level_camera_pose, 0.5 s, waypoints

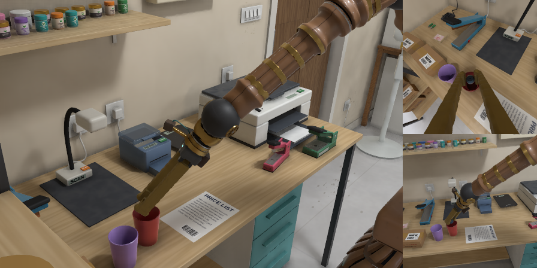R -131 673 901, -60 80 -1, -1 0 100, 27. Camera 1584, 1 46 89, 100 -3 0
R467668475440580499499500600027

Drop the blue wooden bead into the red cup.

R467668475440580499499500600050
